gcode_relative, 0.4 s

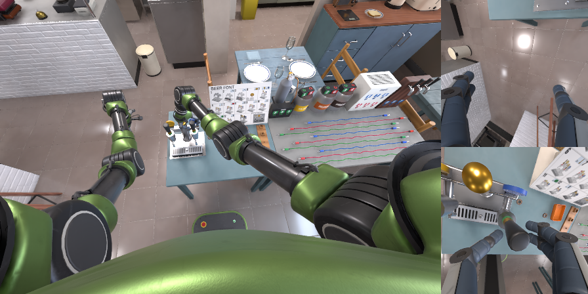R 644 102 1042, 11 -26 -96, 36 -89 29, 37, tips 0 -28 145, 12 27 147, -12 27 147. L 688 443 1044, 45 16 -88, -89 4 -45, 126, tips 0 75 145, 12 -74 147, -12 -74 147. Base. Head -6 63. Camera 99 -4 1816, 45 -5 -89, -10 -99 0

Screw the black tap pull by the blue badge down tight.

T1 G91 G1 X-0.7 Y-1.5 Z0.5 A-0.4 B-0.1 C50.0 S37.7
